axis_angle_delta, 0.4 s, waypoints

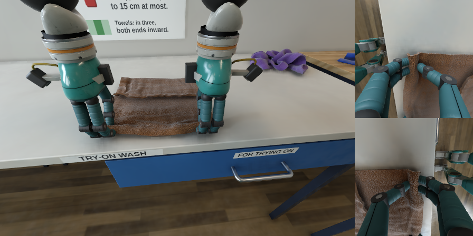R 422 -91 839, 0 0 -100, -100 2 0, 12, tips 0 -15 145, 12 14 147, -12 14 147. L 433 122 838, 1 0 -100, 100 -4 1, 11, tips 0 15 145, 12 -13 147, -12 -13 147. Base. Head -6 40. Camera 192 -8 1052, 76 -8 -64, -10 -100 0

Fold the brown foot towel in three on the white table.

right position: 0.4 0.0 -0.2; rotation: -0.14 0.99 0.04 0.3; gripper: 0.0; thumb: 0.0 0.6 0.1; index: 0.0 -0.9 0.0; middle: 0.0 -0.8 0.0
left position: 0.4 0.0 -0.2; rotation: 0.02 0.99 -0.10 0.4; gripper: 0.0; thumb: 0.0 -0.6 0.1; index: 0.0 0.8 0.0; middle: 0.0 0.9 0.0
base: 0.0 0.0 0.0
